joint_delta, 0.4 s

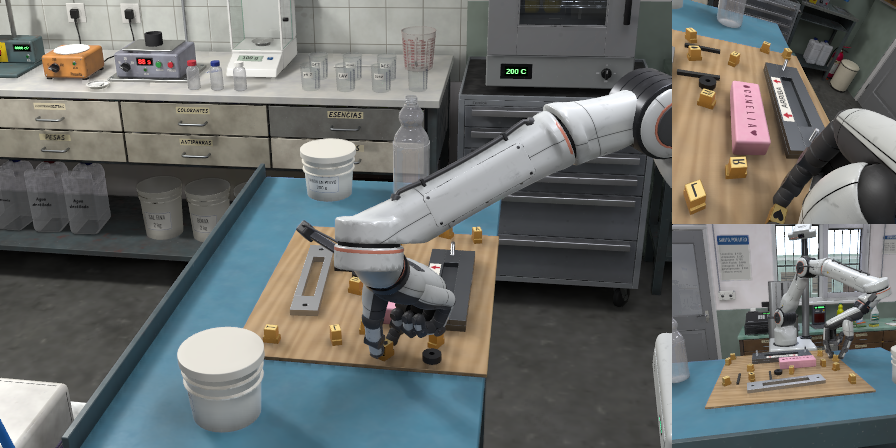R joints -31 32 80 -68 117 119, 601 161 37, 22 -11 -97, -46 -89 0, 5, tips 21 48 177, 22 86 178, 9 62 105, -14 57 94, -30 56 85. Torso joints 436. Base. Camera 359 1329 795, 23 -87 -43, -97 -24 -4

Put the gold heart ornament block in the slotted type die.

R513478479479567469495t501512497i501490496m500500492r500500493l502501493 B500500500
